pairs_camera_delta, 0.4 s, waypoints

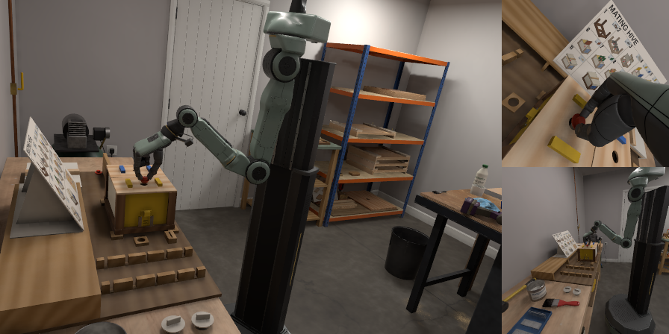R -381 29 1299, -24 87 42, -87 -1 -49, 4, tips 19 40 148, 22 73 150, 8 54 76, -13 52 68. Base. Camera 679, 15 -94 -29

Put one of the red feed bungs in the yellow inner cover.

position x=-2 y=+11 z=+3 rotation rx=-0.3 ry=-0.2 rz=+0.6 grip=-4 thumb thumb_x=+1 thumb_y=+7 thumb_z=-2 index index_x=+1 index_y=-7 index_z=-2 middle middle_x=+0 middle_y=+0 middle_z=+1 ring ring_x=+0 ring_y=-1 ring_z=+0 | base forward=+0 left=+0 turn_left=+0.0
